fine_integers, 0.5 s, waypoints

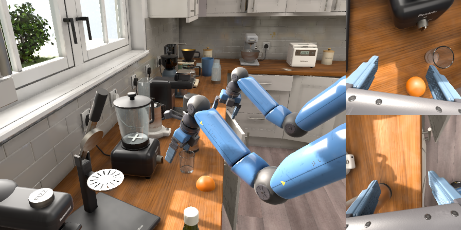R 637 -418 167, 34 -13 -93, -86 -45 -25, 94. L 648 17 164, 40 -8 -91, -13 -99 3, 94. Camera 213 767 671, 48 -79 -38, -86 -51 -2
63678,-41834,16663,-25487,16067,-5564,9400,64775,1731,16375,30133,-1792,6381,9400

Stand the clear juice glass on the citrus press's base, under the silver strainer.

63642,-41844,16663,-25481,16063,-5566,9400,62366,-9540,14261,27720,-2441,12898,9400
